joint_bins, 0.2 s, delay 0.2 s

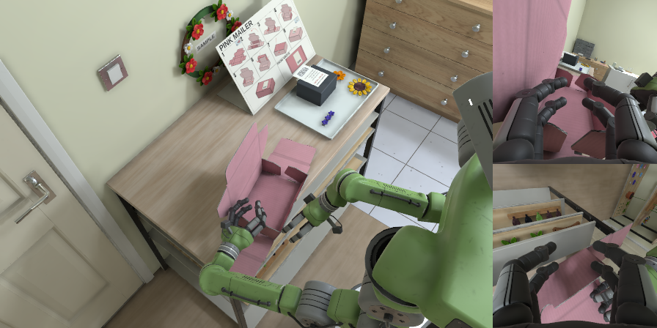R joints -26 -41 50 94 39 -82 -40, 410 38 39, 39 48 -78, -8 87 49, 55, tips 18 -35 146, 18 35 147, -18 34 147, -18 -36 147. L joints 18 -5 45 39 124 -114 43, 535 80 107, 24 -97 -4, -93 -24 28, 24, tips 19 20 147, 18 -20 146, -18 -21 147, -18 20 146. Torso joints 718. Base. Camera 71 533 1265, 41 -40 -82, -77 -63 -8

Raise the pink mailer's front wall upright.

128 128 129 127 129 126 129 111 128 128 128 128 128 128 128 129 128 128 128 128 128 128 128 128 128 128 128 49 128 128 128 128 128 128 128 129 128 128 128 128 128 128 128 128
